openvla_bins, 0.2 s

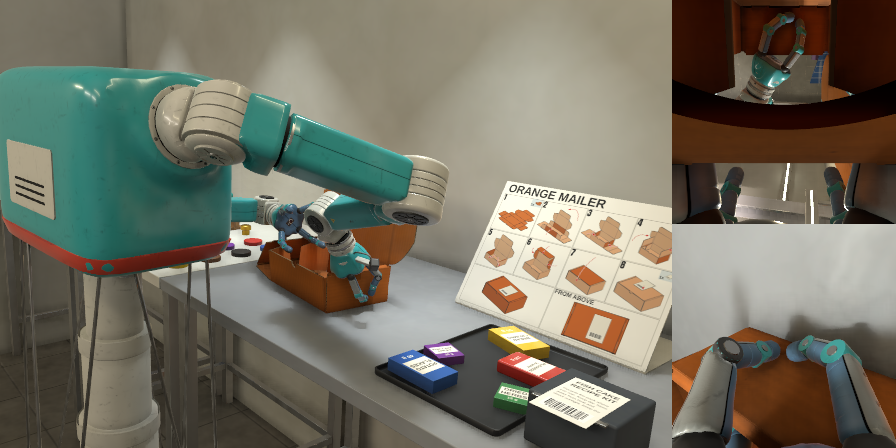R 61 149 1294, 37 79 48, -93 29 25, 14, tips 0 -14 121, 12 0 120, 0 14 120, -12 0 120. L -71 10 1438, 55 22 -81, 55 63 55, 118, tips 0 65 124, 66 0 124, 0 -66 123, -66 0 123. Base. Camera 448, 4 -98 -21

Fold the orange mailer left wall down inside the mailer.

128 128 128 128 128 128 1 128 128 128 128 128 128 128 128 128 128 128 128 128 128 128 128 128 128 244 128 128 128 128 128 128 128 128 128 128 128 128 128 128 128
